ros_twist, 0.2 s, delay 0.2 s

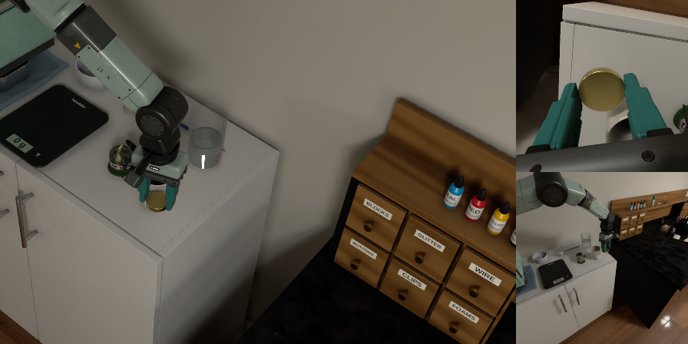R 609 -106 95, 0 0 -100, -94 -33 0, 44. Camera 1257 -911 1277, -33 61 -72, 80 59 13

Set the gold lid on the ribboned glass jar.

twist: {linear: {x: -0.206, y: 0.093, z: -0.002}, angular: {x: 0.00, y: 0.00, z: 0.00}}
gripper: {position: 0.032}
